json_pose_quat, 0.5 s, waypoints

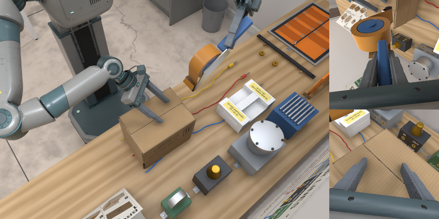R 598 10 205, 56 41 -72, 59 -81 0, 80. L 626 269 414, 37 -70 -62, -10 63 -77, 22. Base. Camera 981 -294 1053, -39 32 -87, 61 79 2
{"right": {"position": [0.598, 0.010, 0.205], "rotation": [0.115, -0.882, -0.290, -0.353], "gripper": 0.080}, "left": {"position": [0.626, 0.269, 0.414], "rotation": [0.148, -0.126, 0.891, -0.411], "gripper": 0.022}, "base": [0.000, 0.000, 0.000]}

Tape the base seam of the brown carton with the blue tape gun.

{"right": {"position": [0.598, 0.010, 0.199], "rotation": [0.111, -0.885, -0.289, -0.348]}, "left": {"position": [0.654, 0.147, 0.432], "rotation": [0.205, -0.049, 0.933, -0.293], "gripper": 0.000}}
